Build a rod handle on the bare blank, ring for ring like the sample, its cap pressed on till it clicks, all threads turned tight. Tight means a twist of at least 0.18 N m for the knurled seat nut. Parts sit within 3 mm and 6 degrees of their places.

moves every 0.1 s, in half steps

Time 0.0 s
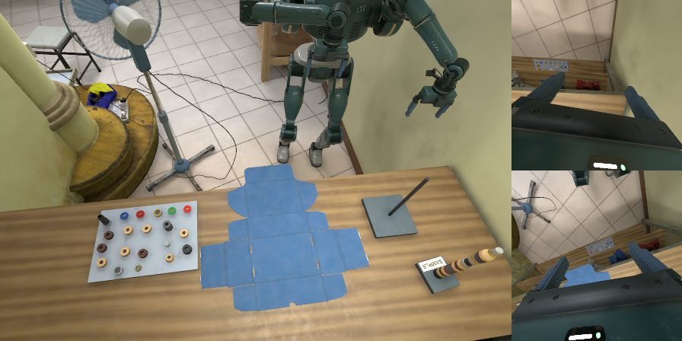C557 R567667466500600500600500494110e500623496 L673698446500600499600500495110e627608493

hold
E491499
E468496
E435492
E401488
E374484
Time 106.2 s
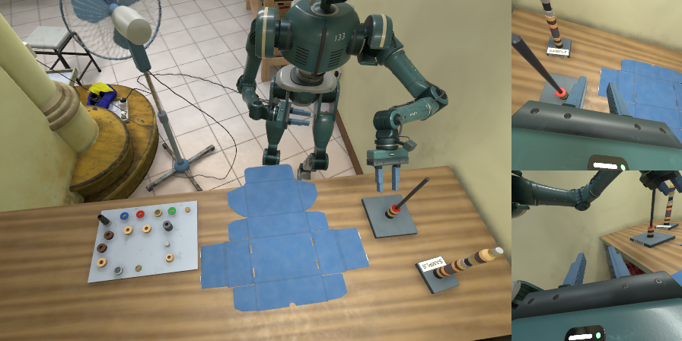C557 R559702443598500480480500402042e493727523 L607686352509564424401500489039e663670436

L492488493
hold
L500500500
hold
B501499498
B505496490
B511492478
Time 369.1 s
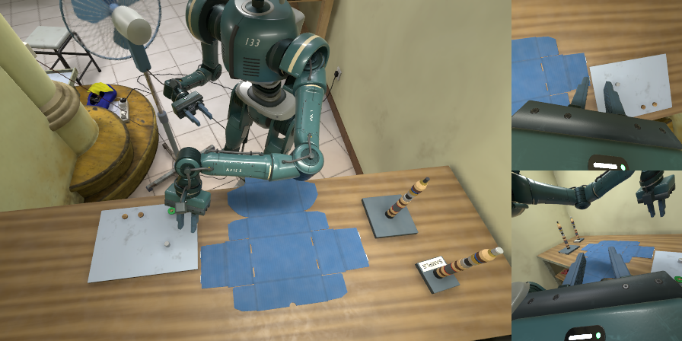C557 R459682420567501425425500433042e452706525 L453688320485588455404499529028e535650353

L435578515479528512500
L439576514479530512500
L443572512479530512500
L446572511479528512500
L448574508479528512500
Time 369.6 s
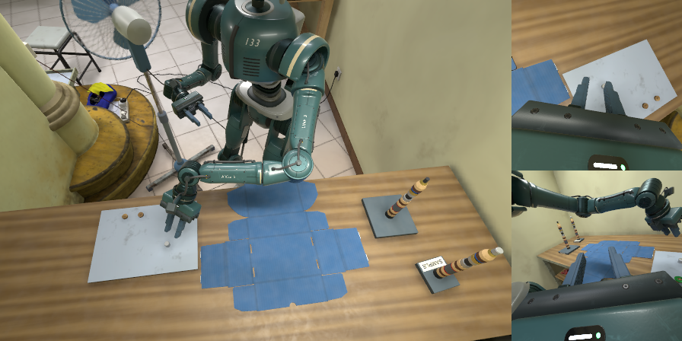C557 R459682420567501425425500433042e452706525 L439706324466578447414497550028e532661357

L451576505479528512500
L454578502481526511500
L463574496484522510500
L475558494489514506500
L487540494
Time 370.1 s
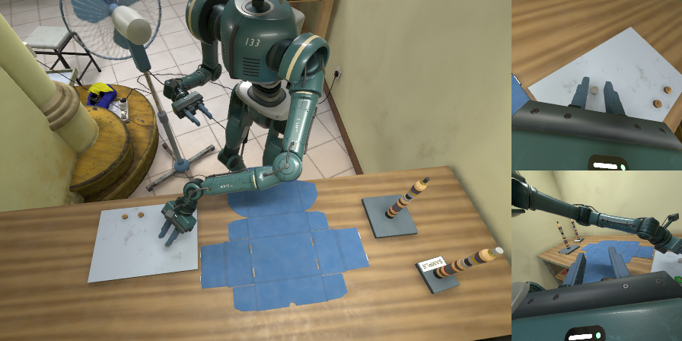C557 R459682420567501425425500433042e452706525 L427727324448565445428500569028e527670363

L494520496
hold
hold
hold
hold
L500514500
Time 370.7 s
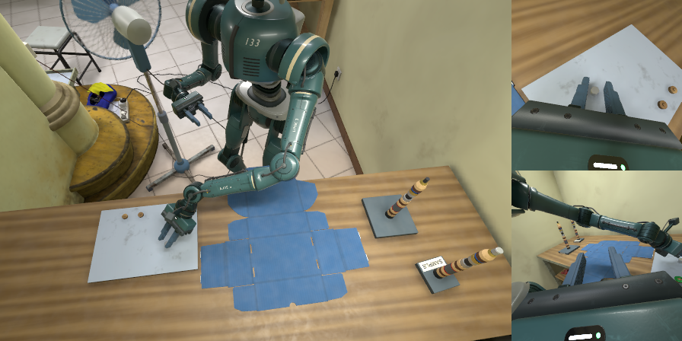C557 R459682420567501425425500433042e452706525 L426729323447564445428500569028e526671364

L499528503
L499532503
L500524500
L502514499
hold
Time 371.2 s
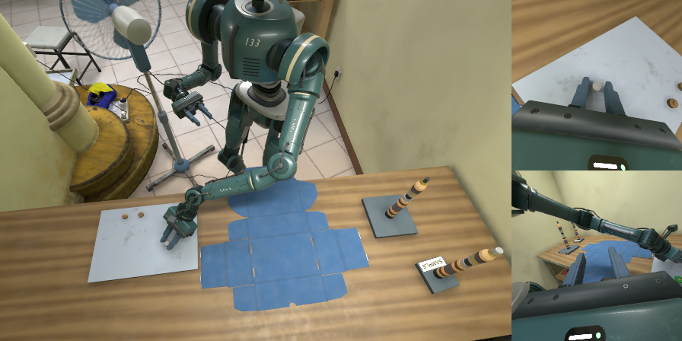C557 R459682420567501425425500433042e452706525 L426735324447564445428500569028e524674366

hold
L500500500500500500479
hold
hold
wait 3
L500498500
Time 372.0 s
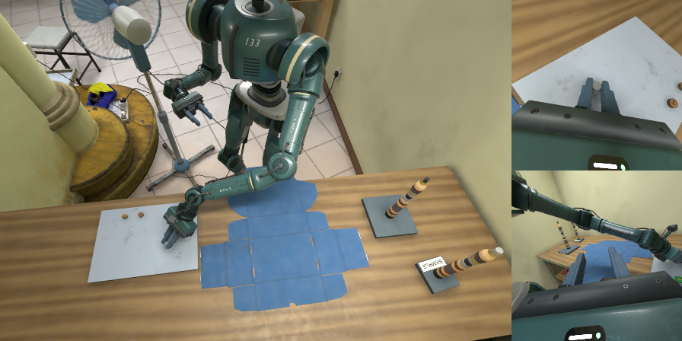C557 R459682420567501425425500433042e452706525 L426735324447564445428500569016e524674366

L500484500
L501464497500498500500
L508438493502492499500
L515418488505486496500
L521402486505482496500
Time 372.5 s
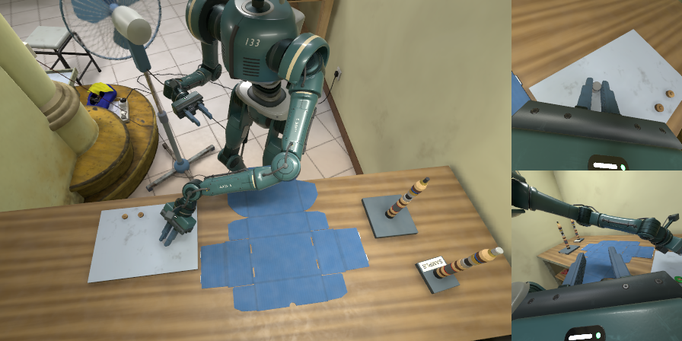C557 R459682420567501425425500433042e452706525 L428723322451566443424500565016e527669362

L524396483503482497500
L525392480500482500500
L525390480498484501500
L525390480498486501500
L525392480498488501500
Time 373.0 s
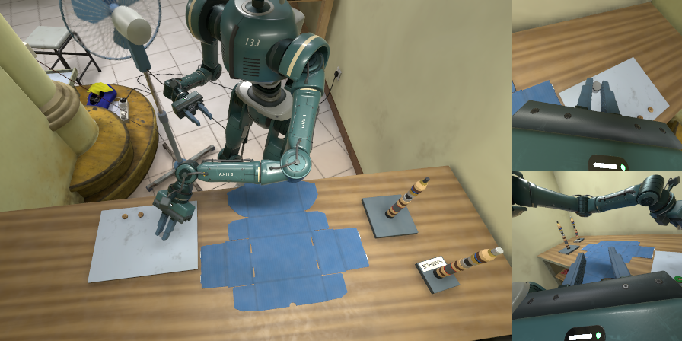C557 R459682420567500425425500433042e452706525 L434695318460566436415500553016e531658356

L523398481496490501500
L521408482496492501500
L515432488
L510454492500498500500
L505478496
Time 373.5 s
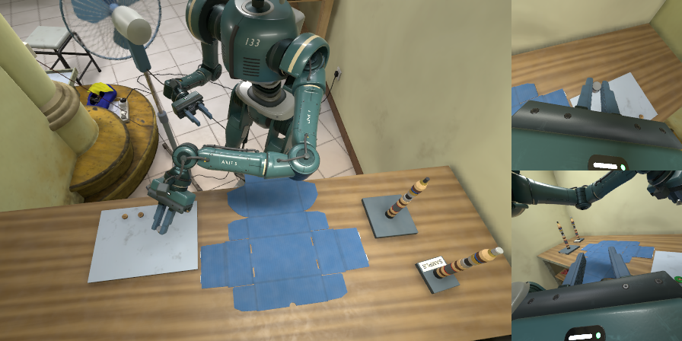C557 R459682420567500425425500433042e452706525 L439674314463564433412500548016e533649354

hold
hold
B499500501
B496503507
B489507518
B480511531
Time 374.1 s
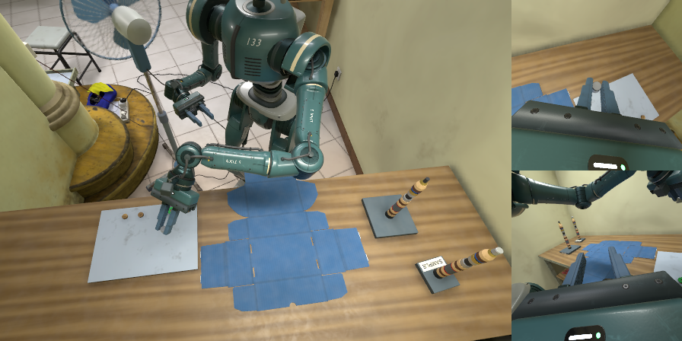C557 R462682419568500427427500432042e453706524 L444674313465565432411500546016e538649355

B471515544
B464519554
B459522563
B454524571
B451525576
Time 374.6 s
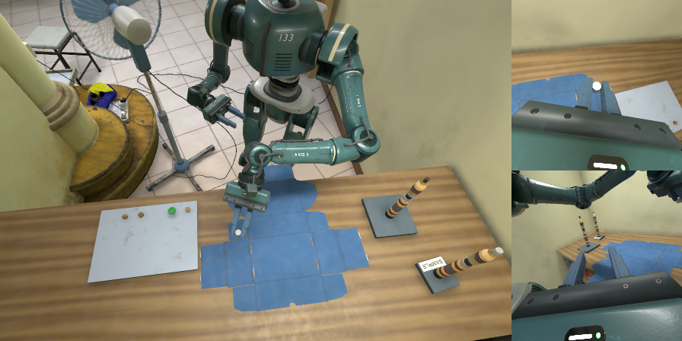C557 R495682419582501443443500418042e464706520 L499674312479565426404500527016e582649372

B449525578
B449525578
B450525577
B453524573
B457522566
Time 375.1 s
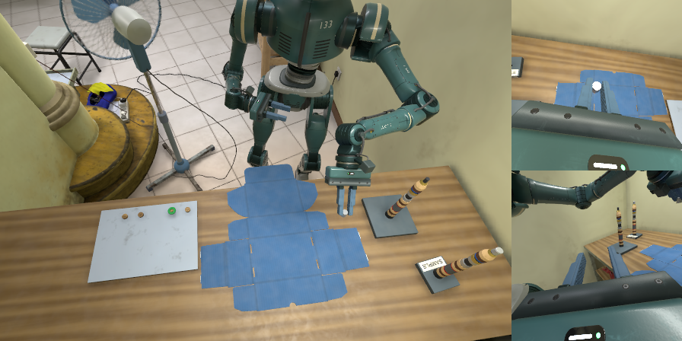C557 R538682430595501468468500405042e480706519 L572674329500564424400500499016e635649409

B463519556
B470516547
B478512535
B486507522
B494503510
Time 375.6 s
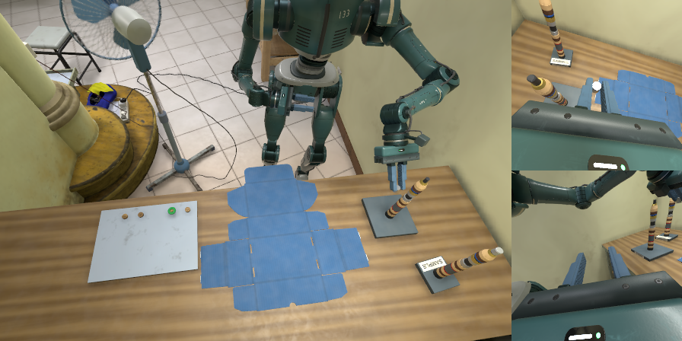C557 R560681442598501483483500402042e488706520 L609673347512564424401500484016e659649436

hold
hold
hold
hold
hold
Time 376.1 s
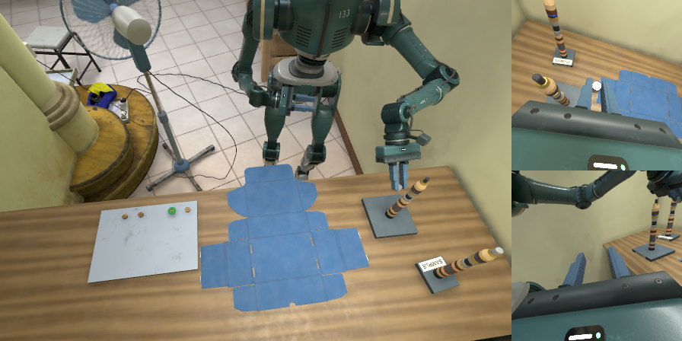C557 R560682442599501483483500401042e489706520 L610673347513564425401500483016e659649436

hold
L509492503
L520484509
L537470515
L551462519500498500500
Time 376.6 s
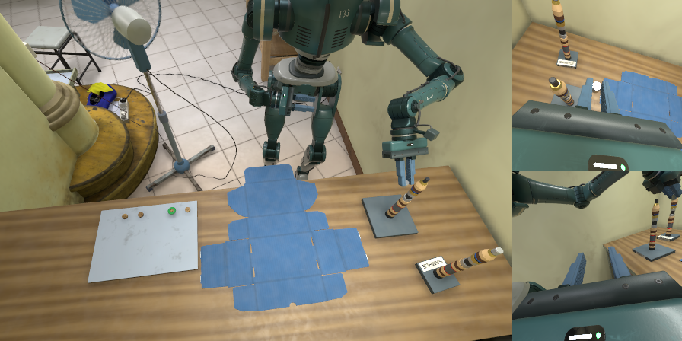C557 R560682442599501483483500401042e489706520 L615669349513564425401500483016e663648438

L564454522500496500500
L571456522500494500500
L571472514500494500500
L563496502500496500500
L539514492
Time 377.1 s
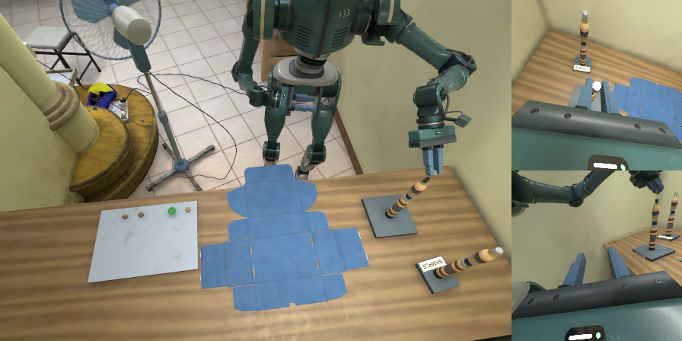C557 R560682442599501483483500401042e489706520 L632663352516564425402500479016e674644446

L516520489500498500500
L504516493
hold
hold
hold
L499500502
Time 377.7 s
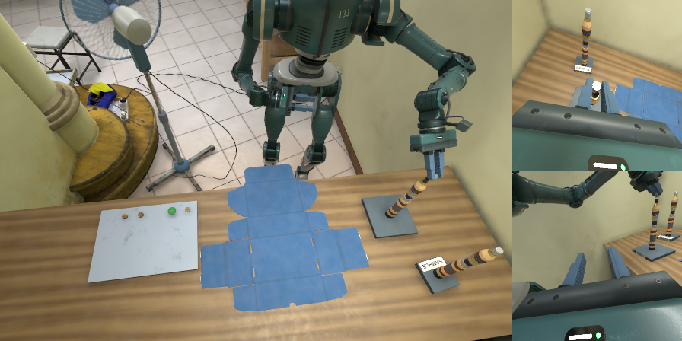C557 R560682442599501483483500401042e489706520 L633665351516564425402500478016e674645446

L496498505
L493500508
L494500506
L496502505
L497504501
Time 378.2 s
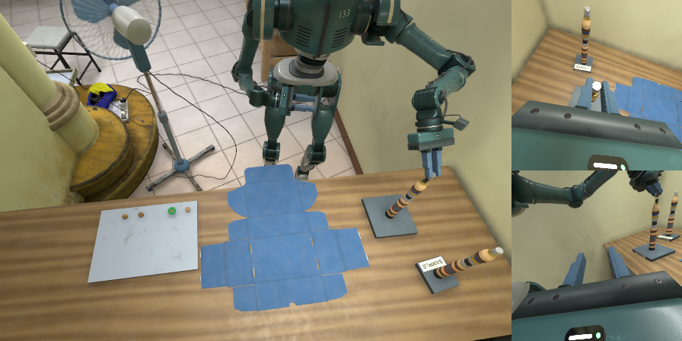C557 R560682442599501483483500401042e489706520 L632665353516564425402500478016e674645447

L499510502
L500512500
L500512500
L500512500
L500516500
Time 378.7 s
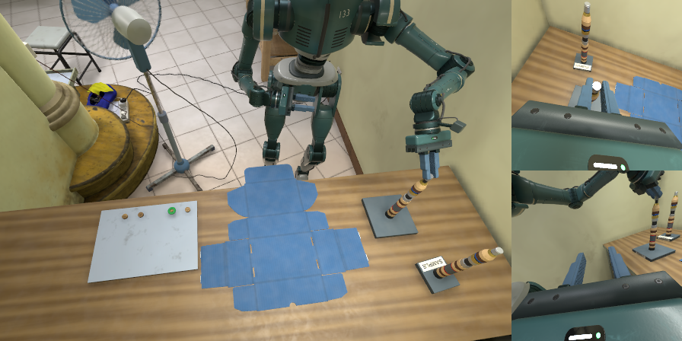C557 R560682442599501483483500401042e489706520 L632668353516564425402500479016e674646447

L500514500
L500510500
L500510500
L500512500
L500514500
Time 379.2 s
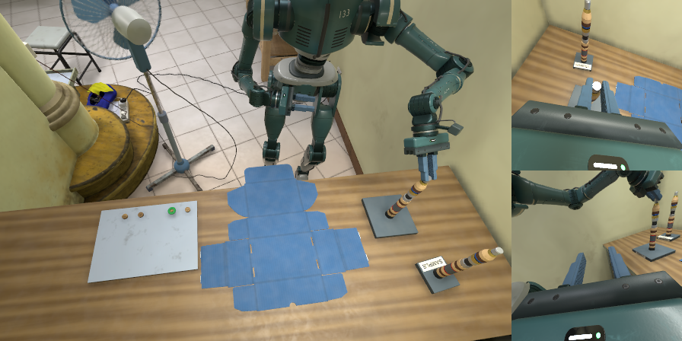C557 R560681442599500483483500401042e489706520 L632670353517564425402500478016e674647447

L500518500
L500524500
L500524500
hold
hold
L500510500
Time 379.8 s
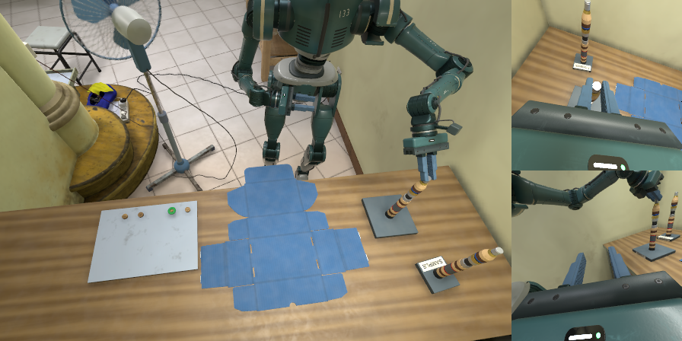C557 R560681442599500483483500401042e489706520 L632671353517562424402500478016e674648448

L500498500
L500494500
hold
hold
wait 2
L500496500
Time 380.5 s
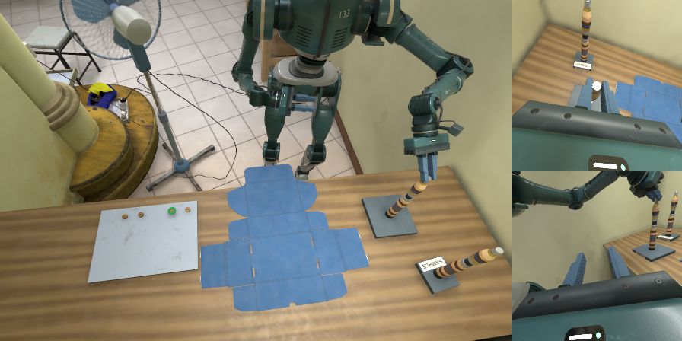C557 R560681442599501483483500401042e489706520 L632671353516565425402500478016e674647447

L500500500500500500523
hold
hold
hold
L499504502
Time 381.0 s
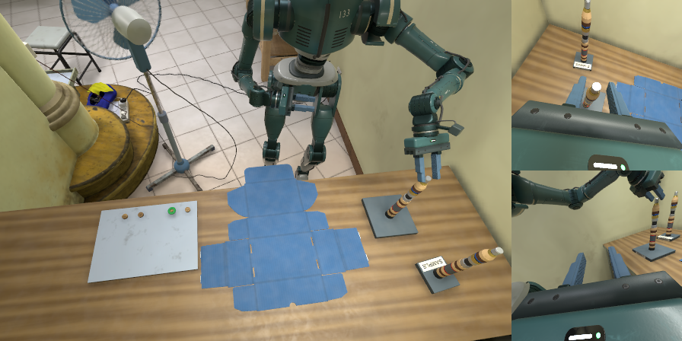C557 R560682442599501483483500401042e489706520 L632670352516564425402500478039e674647447

hold
L501500504
L499492515
L496482530
L494468555
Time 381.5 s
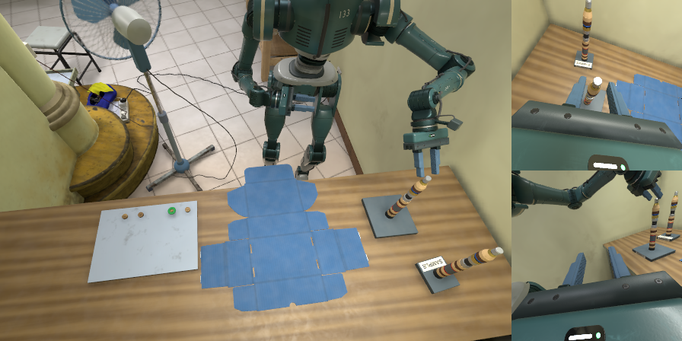C557 R560682442599501483483500401042e489706520 L631668357516564425402500479039e675646448

L497458577500500500506
L511458592
L526466599500500500506
L532472598
L531476589
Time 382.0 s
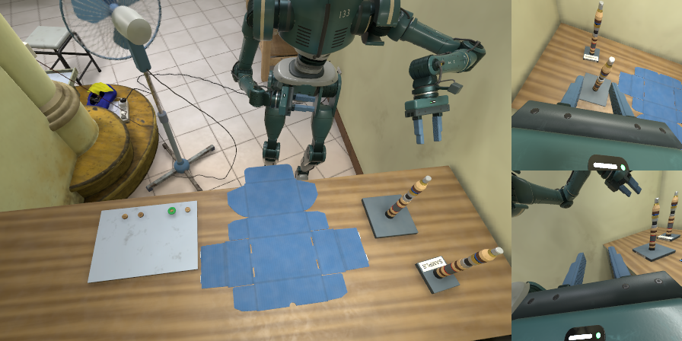C557 R560682442599501483483500401042e489706520 L636658381516564425402500479048e687641461

L523482569
L516488547
L509494522
L504500506500500500503
hold
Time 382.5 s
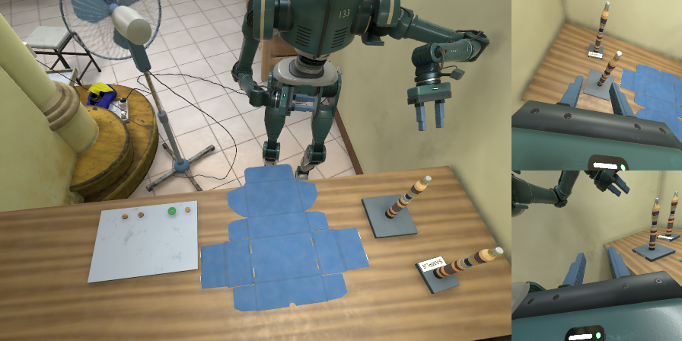C557 R560682442599501483483500401042e489706520 L639656390516564425402500479051e692638470

hold
hold
hold
hold
hold
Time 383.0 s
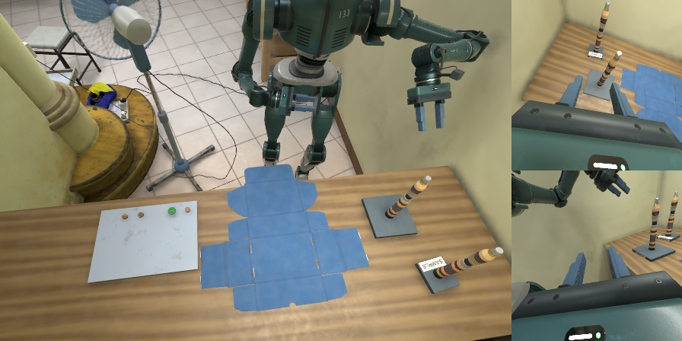C557 R560682442599501483483500401042e489706520 L639656390516564425402500479051e692638470

hold
hold
hold
hold
hold
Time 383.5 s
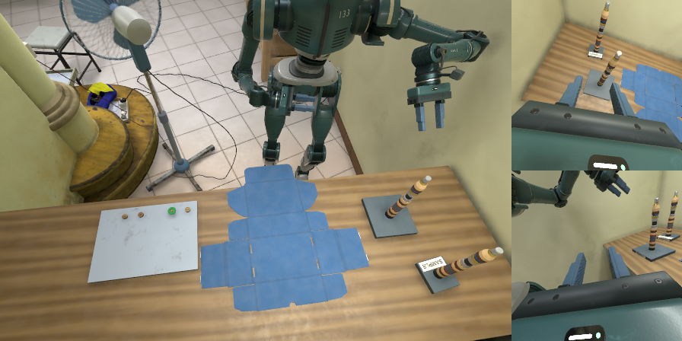C557 R560682442599501483483500401042e489706520 L639656390516564425402500479051e692638470

done
